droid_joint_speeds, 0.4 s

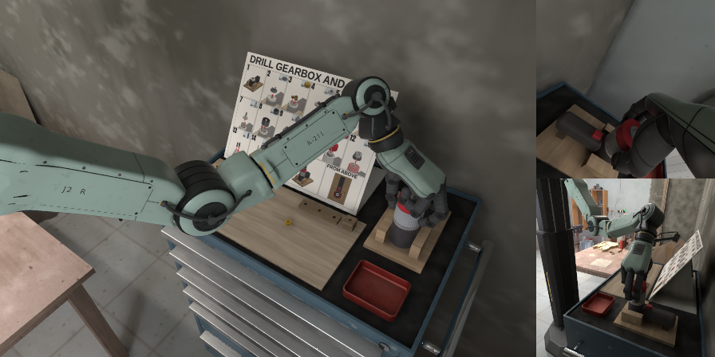R joints 19 43 66 -34 -93 60, 713 -327 112, -1 0 -100, 7 -100 0, 47, tips 20 22 149, 31 89 150, 8 89 150, -14 50 69. Torso joints 780. Base. Camera 130 -502 711, 53 52 -67, 67 -74 -5

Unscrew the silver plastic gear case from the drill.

[0.23, -0.30, 0.55, 0.74, 0.43, -1.48, 0.72, -0.001, -0.003, 0.002, 0.001, 0.002, 0.002, -0.001, 0.003, 0.003, 0.000, 0.005, -0.002, 0.000, 0.000, 0.000, 0.000]
